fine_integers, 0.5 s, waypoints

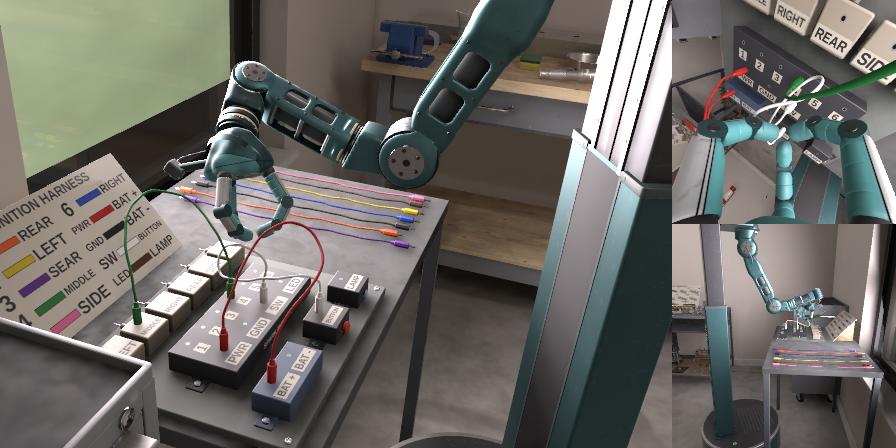R 450 40 928, -19 49 -85, -53 -78 -34, 14, tips 0 -15 136, 13 7 137, -13 8 137. Base. Camera 435 888 1397, -11 -88 -46, -99 9 6
44998,3962,92815,-25667,6761,4440,1364,0,-1521,13608,1264,730,13665,-1347,777,13664,0,0,0

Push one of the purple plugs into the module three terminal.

45673,-936,94387,-29291,3364,-2627,1377,0,-1513,13608,1277,733,13660,-1372,761,13659,9,0,-5
